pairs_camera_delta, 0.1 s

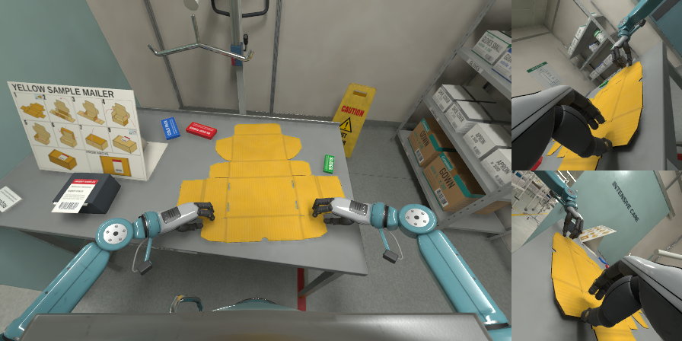R 195 137 600, -41 37 83, -79 -61 -11, 27, tips 13 22 126, 21 63 126, 4 64 125. L -147 147 591, 39 34 85, -74 67 7, 27, tips 13 -22 125, 21 -63 125, 4 -63 126. Base. Head 0 52. Camera 1452, 0 -61 -79

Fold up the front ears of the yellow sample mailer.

R: position x=-5 y=-9 z=-14 rotation rx=+0.0 ry=-0.3 rz=+0.2 grip=-15 thumb thumb_x=+5 thumb_y=+10 thumb_z=-1 index index_x=+0 index_y=+0 index_z=+0 middle middle_x=+0 middle_y=+0 middle_z=+1 | L: position x=+4 y=-9 z=-13 rotation rx=+0.0 ry=+0.3 rz=-0.2 grip=-15 thumb thumb_x=+5 thumb_y=-9 thumb_z=-1 index index_x=+0 index_y=+0 index_z=+1 middle middle_x=+0 middle_y=+0 middle_z=+0 | base forward=+0 left=+0 turn_left=+0.0
